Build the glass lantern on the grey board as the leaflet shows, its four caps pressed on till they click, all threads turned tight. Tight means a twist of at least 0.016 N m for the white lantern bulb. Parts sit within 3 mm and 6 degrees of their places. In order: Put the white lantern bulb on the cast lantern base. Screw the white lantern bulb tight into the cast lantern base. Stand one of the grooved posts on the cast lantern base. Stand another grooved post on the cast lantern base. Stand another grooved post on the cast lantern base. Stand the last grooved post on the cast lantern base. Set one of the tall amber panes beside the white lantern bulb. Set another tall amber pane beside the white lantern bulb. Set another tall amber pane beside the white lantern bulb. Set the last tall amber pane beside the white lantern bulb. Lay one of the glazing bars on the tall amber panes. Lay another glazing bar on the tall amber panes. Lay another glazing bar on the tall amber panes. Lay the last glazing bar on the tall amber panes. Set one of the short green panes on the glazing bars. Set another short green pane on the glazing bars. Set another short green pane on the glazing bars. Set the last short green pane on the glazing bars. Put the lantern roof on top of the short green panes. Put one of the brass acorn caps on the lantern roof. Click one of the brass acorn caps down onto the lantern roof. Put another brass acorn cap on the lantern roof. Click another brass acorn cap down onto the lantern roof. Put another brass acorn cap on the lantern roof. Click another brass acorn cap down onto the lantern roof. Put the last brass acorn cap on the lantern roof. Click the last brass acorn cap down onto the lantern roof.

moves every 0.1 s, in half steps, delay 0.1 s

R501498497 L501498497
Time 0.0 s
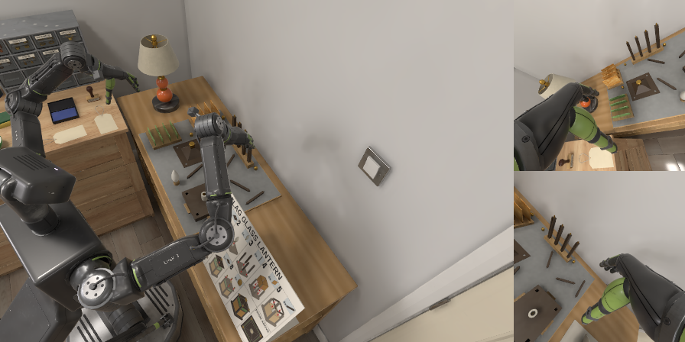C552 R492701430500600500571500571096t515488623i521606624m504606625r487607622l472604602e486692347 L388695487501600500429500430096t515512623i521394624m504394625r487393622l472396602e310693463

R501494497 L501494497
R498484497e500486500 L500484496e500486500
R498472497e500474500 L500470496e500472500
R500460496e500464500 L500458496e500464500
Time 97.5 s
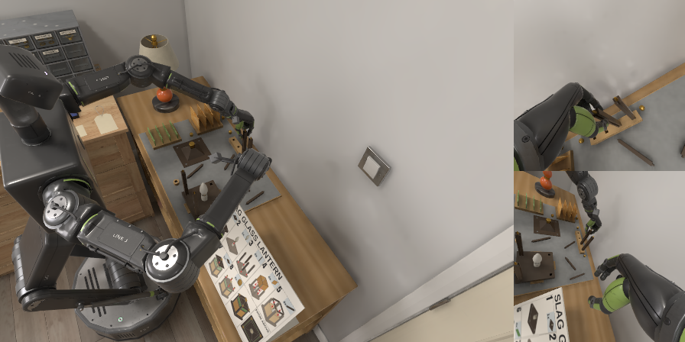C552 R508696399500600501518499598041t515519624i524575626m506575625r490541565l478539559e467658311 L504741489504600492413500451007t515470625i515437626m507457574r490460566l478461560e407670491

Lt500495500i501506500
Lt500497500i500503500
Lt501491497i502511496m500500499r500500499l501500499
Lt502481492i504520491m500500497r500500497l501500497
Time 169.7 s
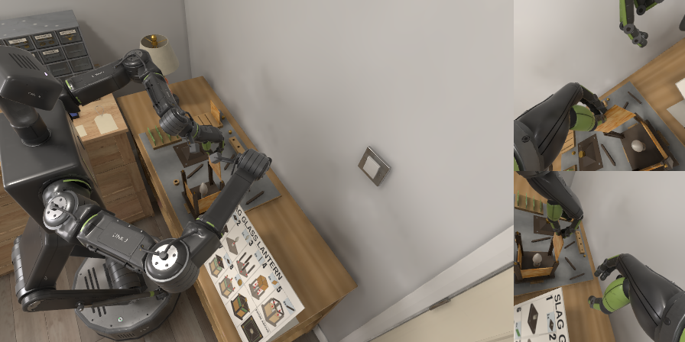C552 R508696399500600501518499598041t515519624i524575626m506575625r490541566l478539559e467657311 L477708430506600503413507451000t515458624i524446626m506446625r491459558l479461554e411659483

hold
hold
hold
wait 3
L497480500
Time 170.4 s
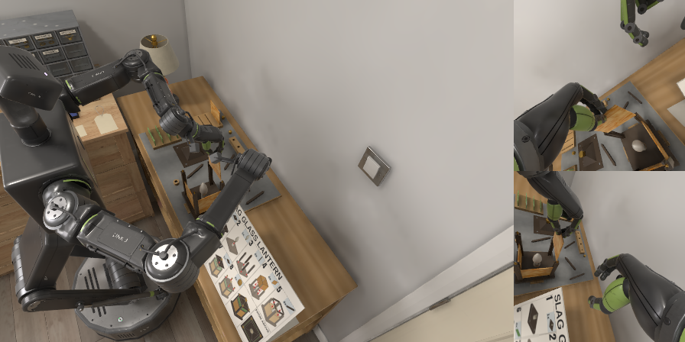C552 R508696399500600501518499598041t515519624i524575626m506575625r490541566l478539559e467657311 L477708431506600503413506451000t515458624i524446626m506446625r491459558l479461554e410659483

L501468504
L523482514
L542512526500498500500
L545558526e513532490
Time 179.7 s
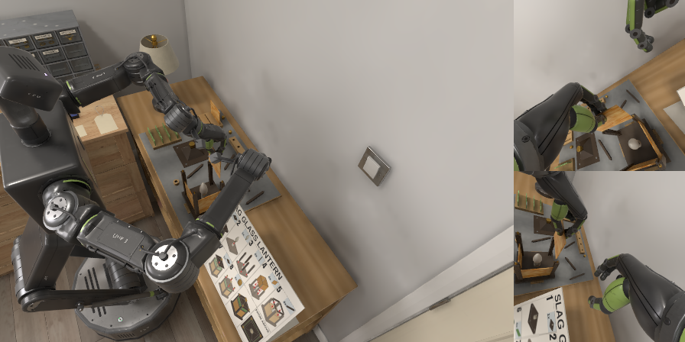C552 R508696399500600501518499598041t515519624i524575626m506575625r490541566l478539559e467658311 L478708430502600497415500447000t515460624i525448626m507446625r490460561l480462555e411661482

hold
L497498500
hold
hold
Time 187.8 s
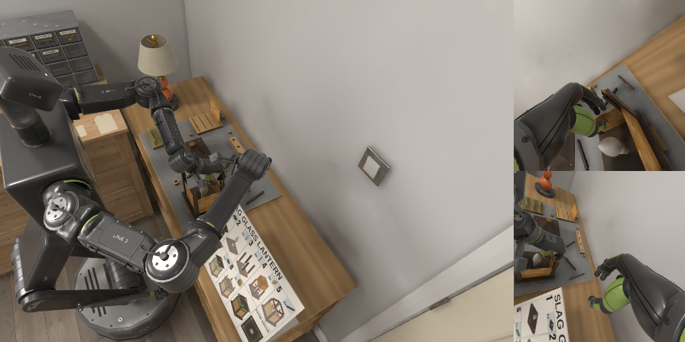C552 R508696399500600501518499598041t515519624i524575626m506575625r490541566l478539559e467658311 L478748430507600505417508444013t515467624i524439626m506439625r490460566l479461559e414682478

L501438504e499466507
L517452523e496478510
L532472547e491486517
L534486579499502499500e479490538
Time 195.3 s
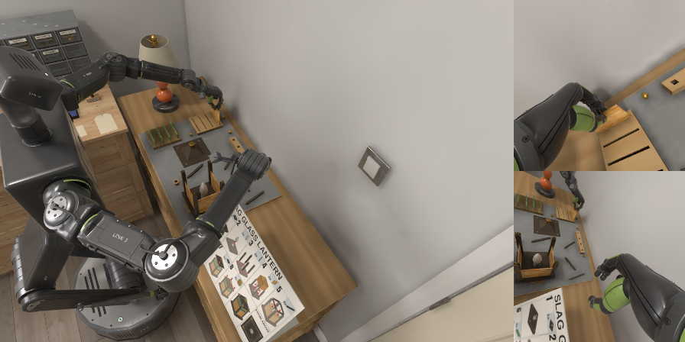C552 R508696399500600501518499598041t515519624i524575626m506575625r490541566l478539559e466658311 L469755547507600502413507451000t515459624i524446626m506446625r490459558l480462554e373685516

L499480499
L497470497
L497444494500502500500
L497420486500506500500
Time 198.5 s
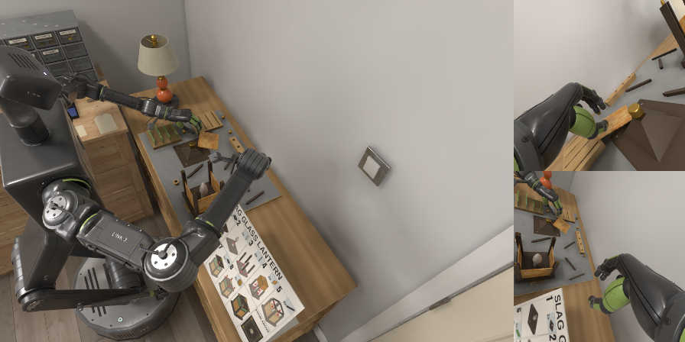C552 R508696400500600501518499598041t515519624i524575626m506575625r490541566l478539559e467658311 L448761510558581496419558503020t515471624i524436625m506436625r490460566l479461559e329709514

hold
L499500499
hold
L499498499
hold
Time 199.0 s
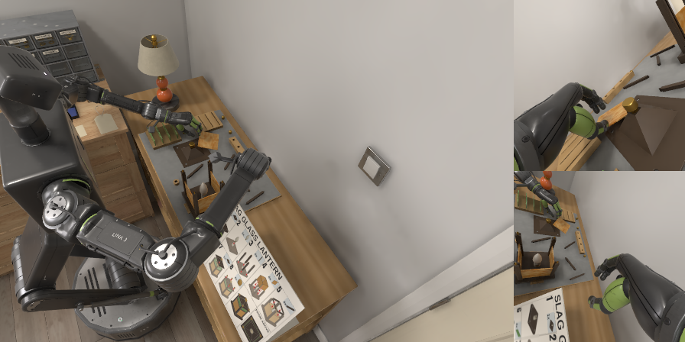C552 R508696400500600501518499598041t515519624i524575626m506575625r490541566l478539559e467658311 L448763509558581497419558503020t515471624i524436625m506436625r490460566l479461559e330711512

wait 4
L497500500
L496504499
L493508499
L493508499
L496508499
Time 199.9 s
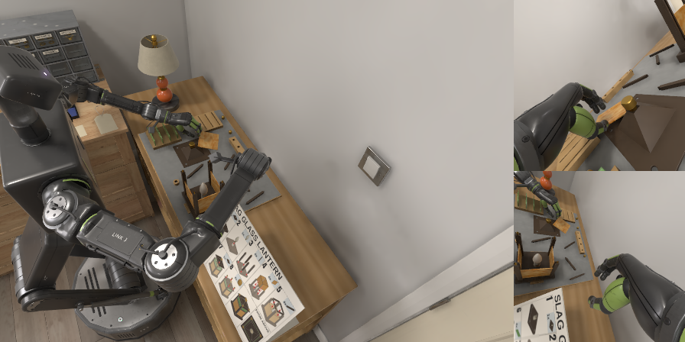C552 R508696399500600501518499598041t515519624i524575626m506575625r490541566l478539559e467658311 L447765509558581497419558503020t515471624i524436625m506436625r490460566l479461559e330712512

L499508499
L500510497
L500510497
L500508500
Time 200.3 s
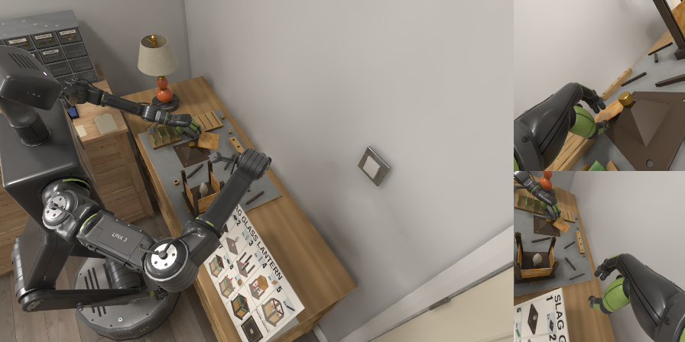C552 R508696399500600501518499598041t515519624i524575626m506575625r490541566l478539559e467658311 L447767509558581497419558503020t515471624i524436625m506436625r490460566l479461559e330713511

L500508500
L501508499
L501508499
L504506499
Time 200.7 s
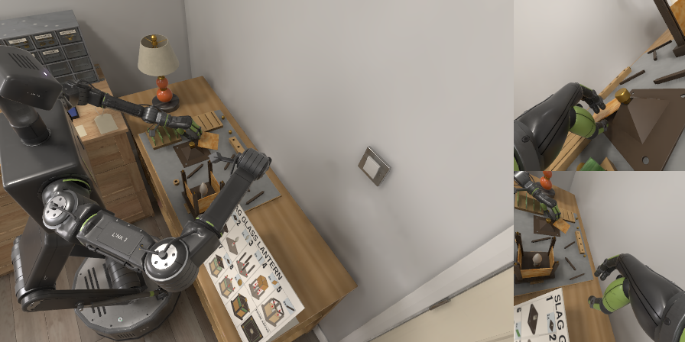C552 R508696399500600501518499598041t515519624i524575626m506575625r490541566l478539559e467658311 L447769509558581497419558503020t515471624i524436625m506436625r490460566l479461559e331715510

L507504499
L507502499
L508500497
L510498499
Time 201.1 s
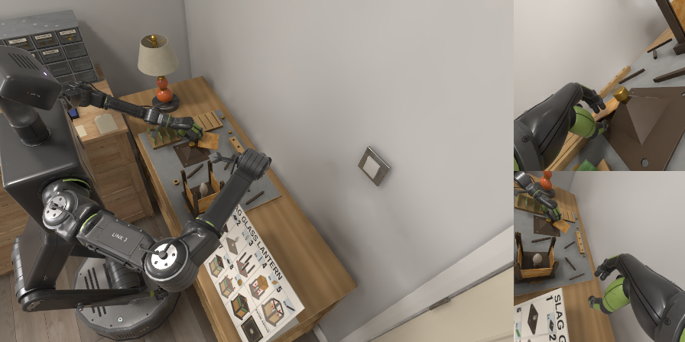C552 R508696399500600501518499598041t515519624i524575626m506575625r490541566l478539559e467658311 L449771509558581497419558503020t515471624i524436625m506436625r490460566l479461559e332716510

L508498500
L507498499
L507498499
hold
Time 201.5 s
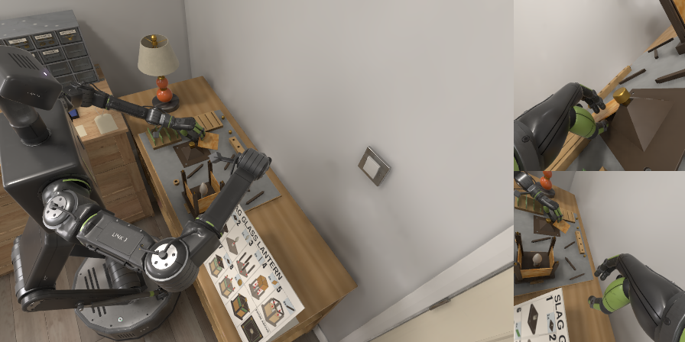C552 R508696399500600501518499598041t515519624i524575626m506575625r490541566l478539559e467658311 L451771509558581497419558503020t515471624i524436625m506436625r490460566l479461559e335716510

hold
hold
L501496499
L504494499
L504492499500498500500
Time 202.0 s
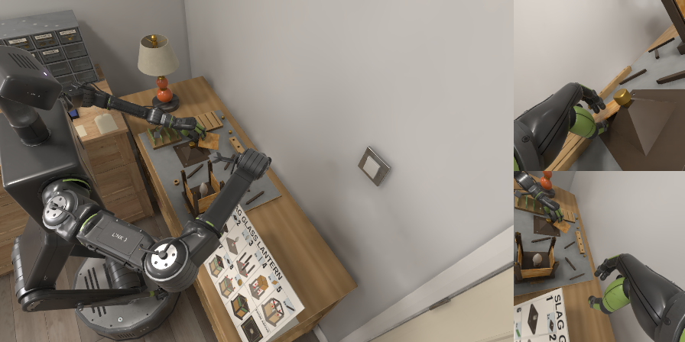C552 R508696399500600501518499598041t515519624i524575626m506575625r490541566l478539559e467658311 L452771509558581497419558503020t515471624i524436625m506436625r490460566l479461559e335716510

L503490500
L501488499
L503486500
L503486500
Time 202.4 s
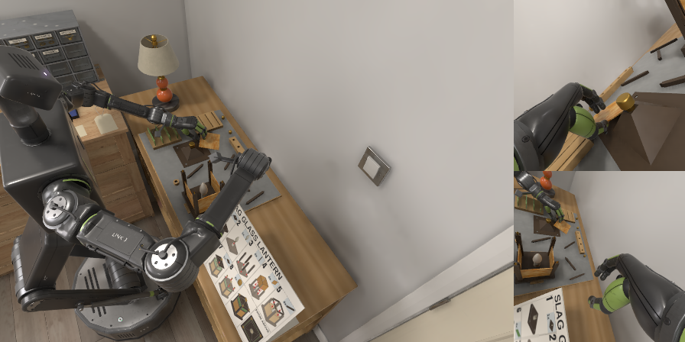C552 R508696399500600501518499598041t515519624i524575626m506575625r490541566l478539559e467658311 L453769509558581497419558502020t515471624i524436625m506436625r490460566l479461559e336716510

L504484499
L507482499
L507482499
L507484499
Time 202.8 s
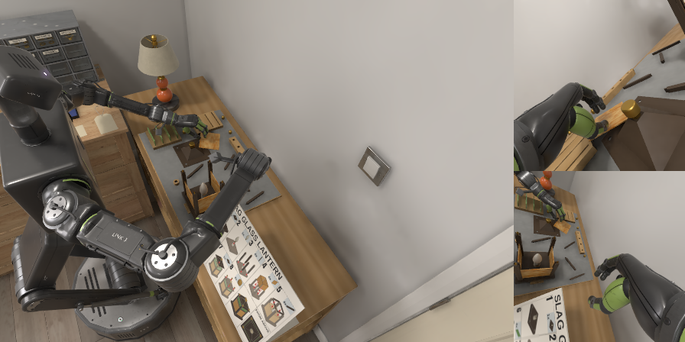C552 R508696399500600501518499598041t515519624i524575626m506575625r490541566l478539559e467658311 L455766509558581497419558502020t515471624i524436625m506436625r490460566l479461559e336715511

L507484499
L507486499
L508486500
L508486500
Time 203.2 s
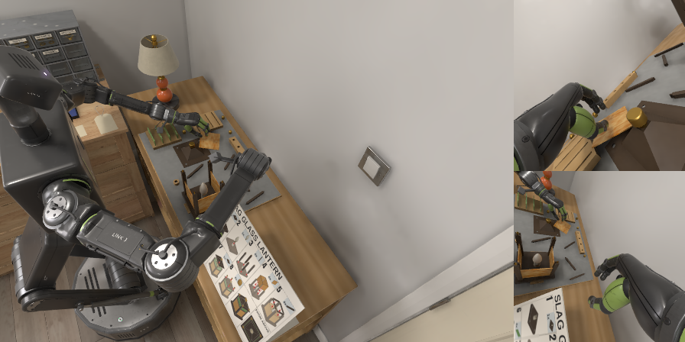C552 R508696399500600501518499598041t515519624i524575626m506575625r490541566l478539559e467658311 L457763509558582497419558502020t515471624i524436625m506436625r490460566l479461559e338713512

L507486499
L507488499
L507488499
L507488499
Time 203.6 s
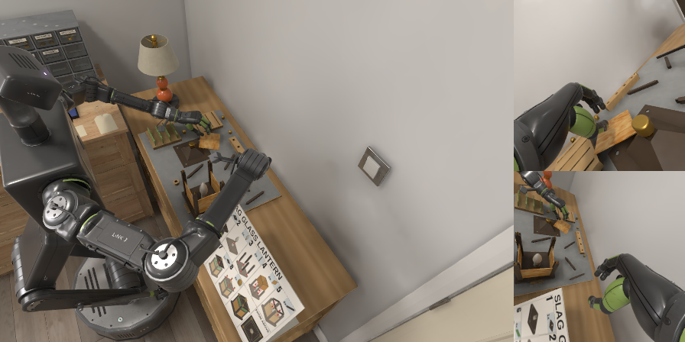C552 R508696399500600501518499598041t515519624i524575626m506575625r490541566l478539559e467658311 L459761509558582497418558502020t515471624i524436625m506436625r490460566l479461559e339712513

L506490497
L504494499
L503494500
hold
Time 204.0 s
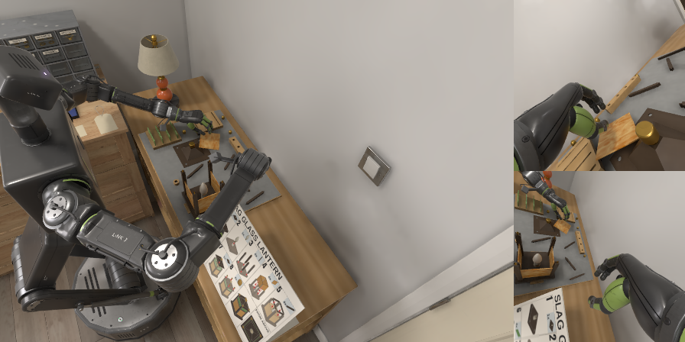C552 R508696399500600501518499598041t515519624i524575626m506575625r490541566l478539559e467658311 L460759509558582497418558502020t515471624i524436625m506436625r490460566l479461559e341711514

hold
hold
L499498499
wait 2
L486502503500498497500t500498500m500501500
L475506506501494496500t501492499i499503500m500504499r500500498l500500499
L467510507501492496500t500498500i499500500m500501500r500500499l501500500
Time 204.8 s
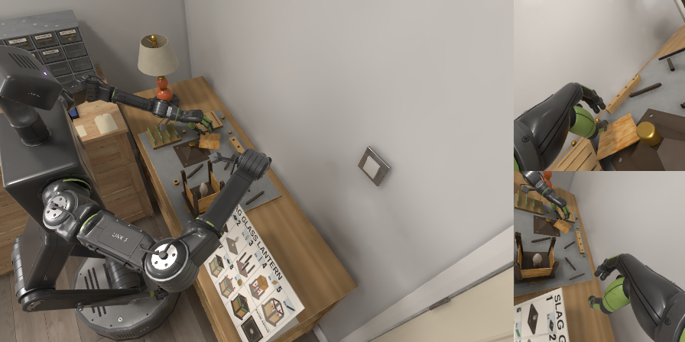C552 R508696399500600501518499598041t515519624i524575626m506575625r490541566l478539559e467658311 L460759509558581497419558502020t515471624i524436625m506436625r490460566l479461559e340712513

L465510507500492494500t501492498i499504499m500504499r500500498l500499499
L465512504500494497500t500499500i500501500m500501500r500500501l500500501
L469512500t500494498i500503499m500503499r500500499l500500499
L475514500t499504501i501500501m500499501r500500501l500500501
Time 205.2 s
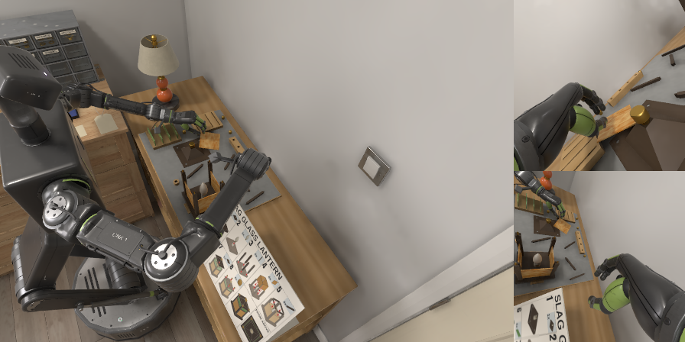C552 R508696399500600501518499598041t515519624i524575626m506575625r490541566l478539559e467658311 L452762511561579501421561498010t516464623i523439624m506439625r490460565l479461559e331718509

L482516499r500500501
L490518499
L496518499
L497518500
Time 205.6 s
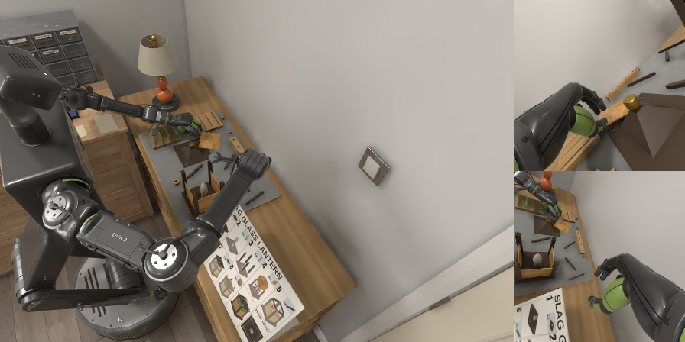C552 R508696399500600501518499598041t515519624i524575626m506575625r490541566l478539559e467658311 L449765511561580501421561498013t515466624i524439625m506439625r490460566l478461559e329719507

L499514499
L500510497
L499508499
L499506499
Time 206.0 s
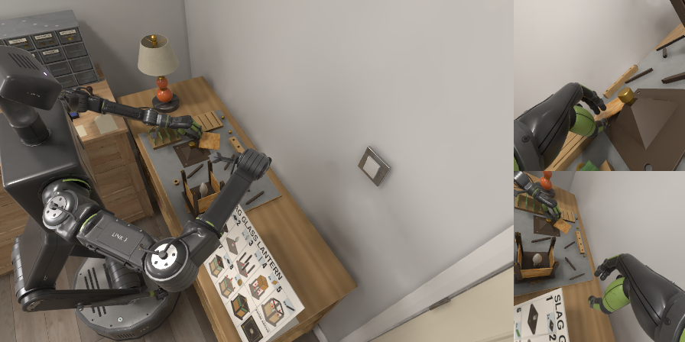C552 R508696400500600501518499598041t515519624i524575626m506575625r490541566l478539559e467658311 L449769511561579501421561498014t515467624i524439625m506439625r490460566l478461559e329721506

hold
hold
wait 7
L500500500
L500502500
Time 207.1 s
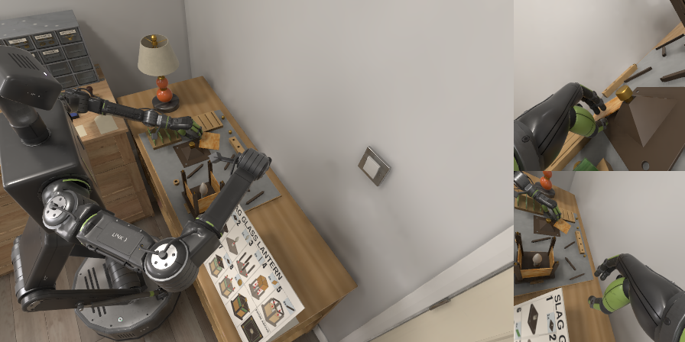C552 R508696399500600501518499598041t515519624i524575626m506575625r490541566l478539559e467658311 L449771511561580501421561498014t515467624i524439625m506439625r490460566l478461559e329722506

L501502499
L504502499
L504502499
L504500499
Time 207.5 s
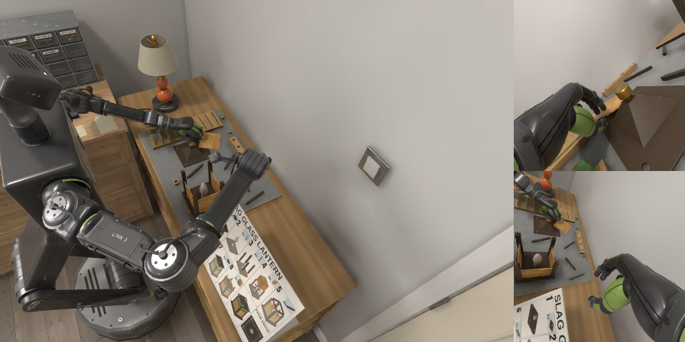C552 R508696399500600501518499598041t515519624i524575626m506575625r490541566l478539559e467658311 L450771511561579501421561498014t515467624i524439625m506439625r490460566l478461559e330722505

L504500499
L506498500
L506498500
L506498500
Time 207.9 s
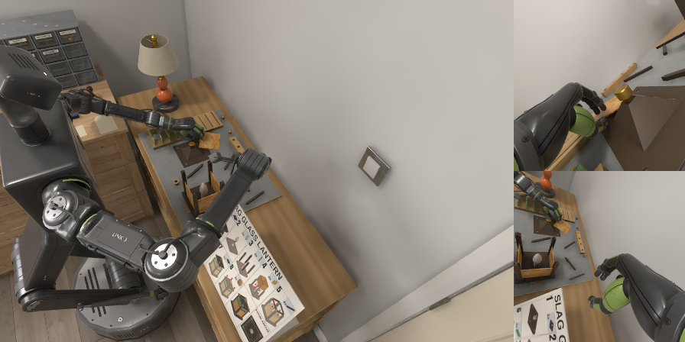C552 R508696399500600501518499598041t515519624i524575626m506575625r490541566l478539559e467658311 L451772511561579501421561498014t515467624i524439625m506439625r490460566l478461559e332722505

L504498499
L504498499
hold
hold
